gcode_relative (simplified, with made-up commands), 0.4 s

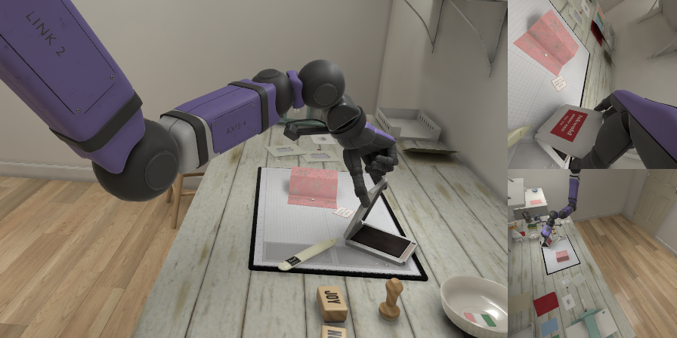R 564 -261 109, -13 -46 -88, 99 -12 -8, 53, tips 15 -3 122, 15 98 120, 7 32 71, -8 28 66, -17 31 58. Base. Camera -155 -371 434, 83 41 -39, 46 -89 4

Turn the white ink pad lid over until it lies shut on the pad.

G91 G1 X-1.7 Y-17.1 Z-6.8 A11.3 B-1.5 C-0.3 S38.6
